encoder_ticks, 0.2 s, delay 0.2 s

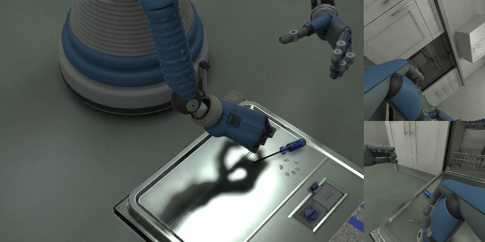R joints 80 9 6 63 -80 36 66, 689 -157 271, -17 46 -87, 94 34 -1, 4, tips 30 53 176, 33 97 178, 11 70 120, -18 64 106. L joints 62 11 9 43 -70 85 102, 696 115 430, -3 -100 1, -99 3 -11, 154, tips 26 17 196, 37 -167 199, 7 -168 200, -22 -169 194. Torso joints 10. Camera 1274 -1078 1507, -46 49 -74, 73 69 0
2954,2149,2115,2761,1133,2460,2794,4,30,53,176,33,97,178,11,70,120,-18,64,106,2754,2176,2150,2536,1256,3016,3210,154,26,17,196,37,-167,199,7,-168,200,-22,-169,194,10

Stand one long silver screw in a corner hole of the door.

2919,2128,2126,2729,1154,2448,2782,4,30,53,176,33,97,178,11,70,120,-18,64,106,2754,2176,2150,2535,1256,3017,3211,154,26,17,196,37,-167,199,7,-168,200,-22,-169,194,10
